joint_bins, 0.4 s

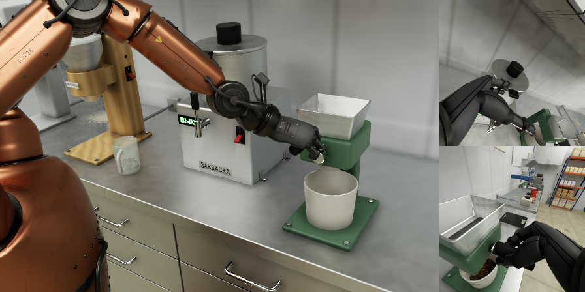R joints -47 67 -47 93 16 -9 74, 653 -2 254, 47 48 -74, 70 -71 -1, 19, tips 12 13 106, 17 42 103, 3 49 105, -10 49 103. L joints 17 -14 -21 142 -62 -30 116, 395 345 457, 78 -58 -22, -53 -81 26, 81, tips 13 10 103, 18 -89 104, 3 -89 105, -11 -90 102. Torso joints 321. Camera 358 -772 658, 12 89 -44, 98 -17 -8

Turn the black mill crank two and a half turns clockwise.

128 128 128 128 128 128 128 0 129 136 125 128 132 129 128 128 128 128 128 128 128 126 127 129 125 128 130 255 128 128 128 128 128 128 128 128 128 128 128 128 128
